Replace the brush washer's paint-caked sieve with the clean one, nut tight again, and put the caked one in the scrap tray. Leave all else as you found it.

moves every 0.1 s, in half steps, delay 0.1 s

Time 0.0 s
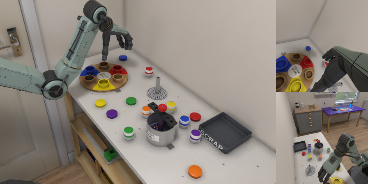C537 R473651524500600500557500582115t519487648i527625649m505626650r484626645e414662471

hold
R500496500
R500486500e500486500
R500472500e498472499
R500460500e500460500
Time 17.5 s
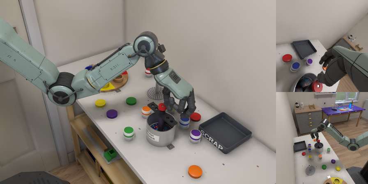C537 R535656434500600500585500448033t520535647i530588650m508588650r486548580e435645444

R461504520500512500500t504489502
R458504501500512500500t500488502
R462502487500510500500t497489501
R477502487499506502500t494492500
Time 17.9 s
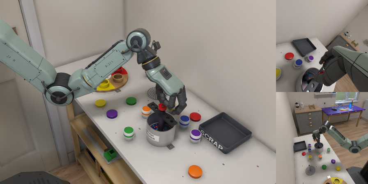C537 R527656436501600500580500440045t527524649i530588650m508588650r486548580e430649446

R491500493t493496500
R498500499500500500500t494499499
Rt498503500
R500500500t499504500
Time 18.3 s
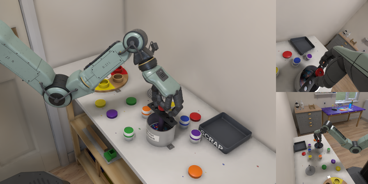C537 R526656435500600500580500439048t519521649i530588650m508588650r486548580e429649446

R496500484
R497500468t500503500
R506500462t500504499
R522500465t500506499
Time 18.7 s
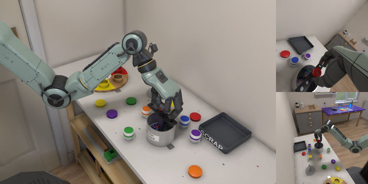C537 R526656430500600500580500440050t519519649i530588650m508588650r486548580e429649444

R535500479t500508499
R540498497t502509499
R537498515t505508499
R529500531t508506500
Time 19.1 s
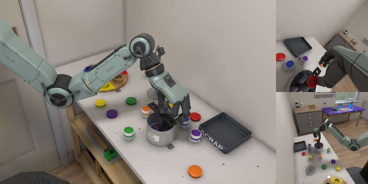C537 R533656427500600500580500440040t515529647i530588650m508588650r486548580e434645442

R511502543t508500501
R494502544t507496501
R478502535t504491502
R464502523t501489502
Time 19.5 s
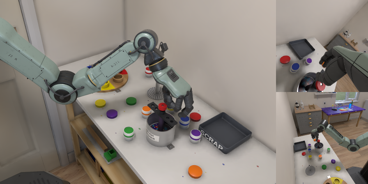C537 R533656436500600500580500440037t524532648i530588650m508588650r486548580e434646446

R460500503t498490501
R463500490t496493501
R472500494t495496500
R484496504t496500500i500499500m500498500
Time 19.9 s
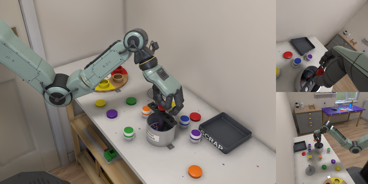C537 R525656435501600500580499440048t522521649i530588650m508588650r486548580e429649446

R489496509t498502500i500496501m500494500
R492496508i500492501m500491500
R495496505i500490500m500489500
Ri500489500m500489500
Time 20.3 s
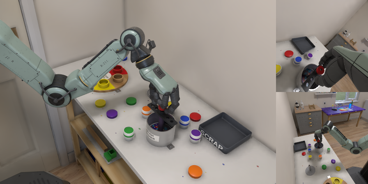C537 R523655437500600500580500440038t520523649i530581651m508579650r486548580e428650447

Ri500492500m500494500
R500502500500498500500t500505499i500498499m500499499
R498502501500486500500t500511498i499497498m500498498r500500498
R498500501499470502500t501517497i499494497m500495497r500500496
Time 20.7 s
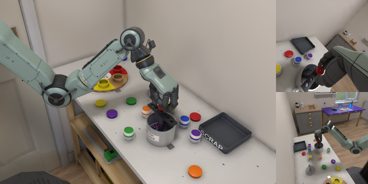C537 R524655437501600500582499443030t520527648i531577650m508576650r486548579e428650446

R498500501499454502500t501518496i499491497m500492496
R498500499502442501500r500500496
R498500499502438499500t501514496i499489497m500490496r500500497
R498498499501438498500m499490497r500500497
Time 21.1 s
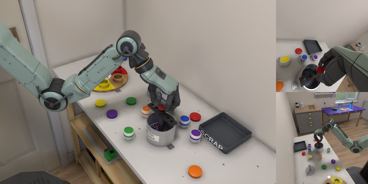C537 R524655437500600500598500480023t520534647i531576650m508575649r486548574e426651441

R498498501500438500500r500501497
R498496501502436501500t501514497r500501497
R496496499502436501500r500501497
R496494499502440501500
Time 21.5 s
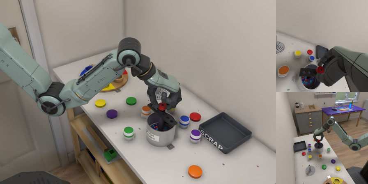C537 R524654437500600499596500528022t520534648i531576650m507574650r486549571e428649434

R496494499502450501500r500501497
R498492499502462501500
R498494499500478500500
R496494499r500502499
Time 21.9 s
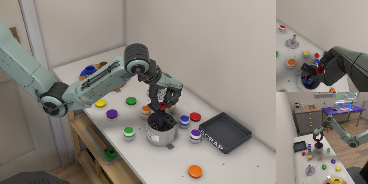C537 R524653437500600500584500554022t520533648i531575650m507574650r486550568e432646430

hold
hold
R496484499
R496472501
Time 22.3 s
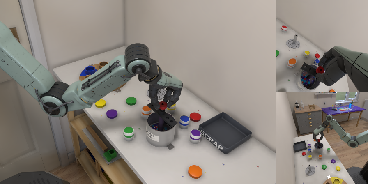C537 R524652437500600500584500554022t520533648i531575650m507574650r486552567e433646430

R484468506
R468474516500502500500
R448492529499504502500
R429514538501506502500
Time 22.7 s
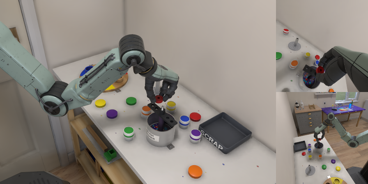C537 R517647440500600499585500553022t520533648i531575650m507573650r486552567e431647431

R422534542499506502500
R424552541499506504500
R432566537501508504500
R441574531499508504500
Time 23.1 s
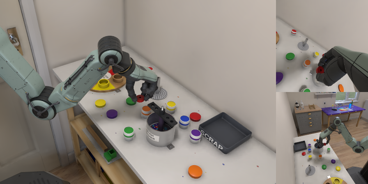C537 R500658449499600500588501548022t520533648i531575650m507573650r486552567e414658437

R448582529499508504500
R456586525501506504500
R468582518499504504500
R481572509499504502500
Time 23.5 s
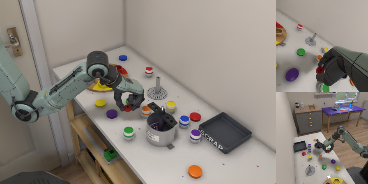C537 R490676454496600499590504543022t520533648i531575650m507573650r486552567e396665441

R490554506500504500500t502516495i498490497m500493497
R495536503
R498520501
R500512500
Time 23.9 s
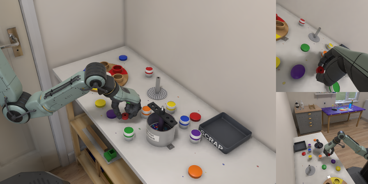C537 R489685455496600499591504542022t520533648i531575650m507573650r486552567e390667442

R500506500
hold
hold
hold
R501508498501500498500
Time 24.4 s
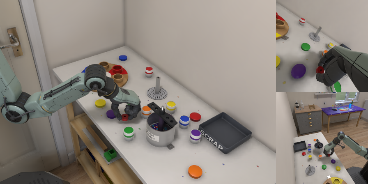C537 R489686455496600499591504542022t520533648i531575650m507573650r486552567e389667442

R501518498499500496500
R500520500
R500518500
R500514500
